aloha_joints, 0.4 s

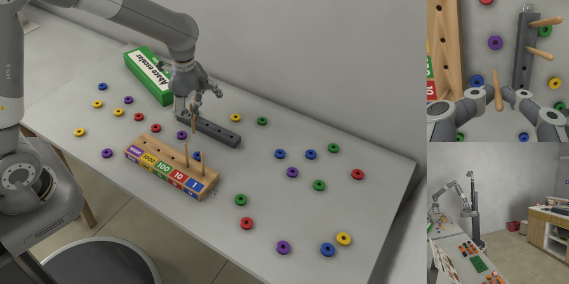R joints -5 15 -9 114 -9 55 -37, 552 -22 153, 8 2 -100, 96 25 9, 4, tips 0 -16 175, 30 103 172, 0 12 177, -30 103 172. Torso joints 694. Base. Camera 94 -692 880, 43 53 -73, 77 -64 -2
[-0.080, 0.266, -0.161, 1.983, -0.153, 0.953, -0.647, 0.03, 0.000, -0.016, 0.175, 0.030, 0.103, 0.172, 0.000, 0.012, 0.177, -0.030, 0.103, 0.172, 0.694, 0.000, 0.000, 0.000]

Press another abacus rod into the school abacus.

[-0.043, 0.096, -0.186, 2.225, -0.154, 0.875, -0.680, 0.00, 0.000, -0.005, 0.171, 0.030, 0.096, 0.176, 0.000, -0.004, 0.170, -0.030, 0.096, 0.176, 0.694, 0.000, 0.000, 0.000]
